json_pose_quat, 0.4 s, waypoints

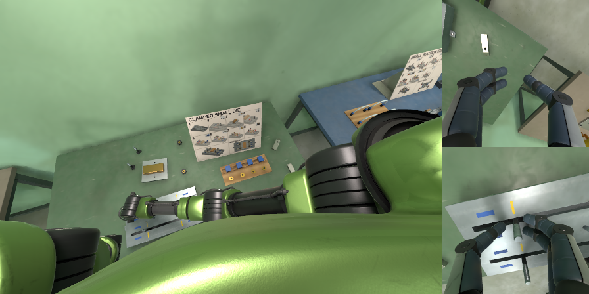R 240 356 58, 3 -6 -100, -7 -100 5, 28, tips 0 -25 145, 12 21 147, -12 19 146. L 111 740 271, 0 0 -100, -46 89 0, 27, tips 0 22 146, 12 -21 147, -12 -21 147. Base. Camera 91 -12 939, 42 -11 -90, -25 -97 0
{"right": {"position": [0.240, 0.356, 0.058], "rotation": [0.028, 0.999, -0.032, 0.018], "gripper": 0.028, "thumb": [0.000, -0.025, 0.145], "index": [0.012, 0.021, 0.147], "middle": [-0.012, 0.019, 0.146]}, "left": {"position": [0.111, 0.740, 0.271], "rotation": [0.003, 0.235, -0.972, 0.000], "gripper": 0.027, "thumb": [0.000, 0.022, 0.146], "index": [0.012, -0.021, 0.147], "middle": [-0.012, -0.021, 0.147]}, "base": [0.000, 0.000, 0.000]}

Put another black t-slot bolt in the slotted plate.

{"right": {"position": [0.241, 0.356, 0.064], "rotation": [0.029, 0.999, -0.032, 0.018], "gripper": 0.032, "thumb": [0.000, -0.028, 0.146], "index": [0.012, 0.022, 0.147], "middle": [-0.012, 0.021, 0.146]}, "left": {"gripper": 0.026, "thumb": [0.000, 0.023, 0.146], "index": [0.012, -0.022, 0.147], "middle": [-0.012, -0.021, 0.146]}}
